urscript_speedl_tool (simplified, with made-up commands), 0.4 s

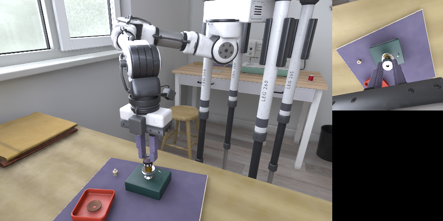R -46 296 438, 1 100 1, 89 -1 -45, 22. Camera 399, 0 38 92, 100 0 0

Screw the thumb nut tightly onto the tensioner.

speedl(in_tool([0.001, 0.002, 0.001, 0.00, 0.01, 2.00]), a=5)
rq_move(222)
